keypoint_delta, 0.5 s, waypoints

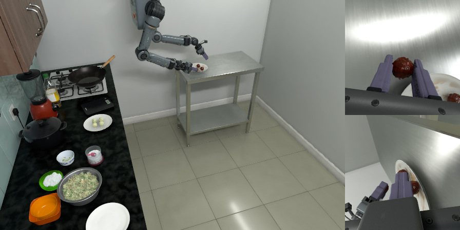R 181 1027 2136, 80 41 44, -36 91 -20, 0. L 304 1011 2362, 60 80 -1, -3 0 -100, 34. Base. Camera 1088, -2 58 81, 100 3 0

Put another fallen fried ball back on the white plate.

R501500500501496501497504499 L401498434500501504500501495
